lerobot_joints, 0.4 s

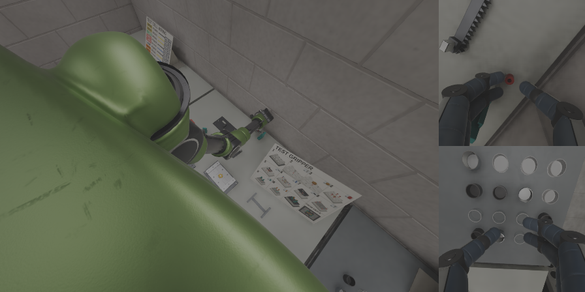R joints 78 18 89 41 -102 103, 250 -690 183, 0 0 -100, -99 -17 0, 30, tips 0 -24 146, 12 23 146, -12 23 146. L joints 4 26 52 -23 -42 -145, 666 289 31, 0 0 -100, 89 46 0, 20, tips 0 19 146, 12 -18 146, -12 -18 147. Torso joints 766. Base. Camera 74 44 930, 29 33 -90, 75 -66 0
{"right_j1.pos": 78.4, "right_j2.pos": 18.0, "right_j3.pos": 89.1, "right_j4.pos": 40.9, "right_j5.pos": -101.9, "right_j6.pos": 102.7, "right_grip.pos": 24, "right_thumb_x.pos": 0.0, "right_thumb_y.pos": -24.1, "right_thumb_z.pos": 145.7, "right_index_x.pos": 11.5, "right_index_y.pos": 22.8, "right_index_z.pos": 146.4, "right_middle_x.pos": -11.5, "right_middle_y.pos": 22.8, "right_middle_z.pos": 146.4, "left_j1.pos": 4.0, "left_j2.pos": 25.8, "left_j3.pos": 51.6, "left_j4.pos": -22.5, "left_j5.pos": -41.8, "left_j6.pos": -144.6, "left_grip.pos": 16, "left_thumb_x.pos": 0.0, "left_thumb_y.pos": 18.9, "left_thumb_z.pos": 145.6, "left_index_x.pos": 11.5, "left_index_y.pos": -17.9, "left_index_z.pos": 146.5, "left_middle_x.pos": -11.5, "left_middle_y.pos": -18.5, "left_middle_z.pos": 146.5, "t1.pos": 766.1, "forward.pos": 0.0, "left.pos": 0.0, "turn_left.pos": 0.0}

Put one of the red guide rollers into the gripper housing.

{"right_j1.pos": 78.4, "right_j2.pos": 18.0, "right_j3.pos": 89.1, "right_j4.pos": 40.9, "right_j5.pos": -101.9, "right_j6.pos": 102.7, "right_grip.pos": 24, "right_thumb_x.pos": 0.0, "right_thumb_y.pos": -24.3, "right_thumb_z.pos": 145.8, "right_index_x.pos": 11.5, "right_index_y.pos": 23.4, "right_index_z.pos": 146.9, "right_middle_x.pos": -11.5, "right_middle_y.pos": 23.4, "right_middle_z.pos": 146.9, "left_j1.pos": 4.0, "left_j2.pos": 26.6, "left_j3.pos": 47.5, "left_j4.pos": -23.9, "left_j5.pos": -38.8, "left_j6.pos": -142.8, "left_grip.pos": 16, "left_thumb_x.pos": 0.0, "left_thumb_y.pos": 18.9, "left_thumb_z.pos": 145.6, "left_index_x.pos": 11.5, "left_index_y.pos": -17.8, "left_index_z.pos": 146.5, "left_middle_x.pos": -11.5, "left_middle_y.pos": -18.5, "left_middle_z.pos": 146.6, "t1.pos": 766.1, "forward.pos": 0.1, "left.pos": 0.0, "turn_left.pos": 0.0}
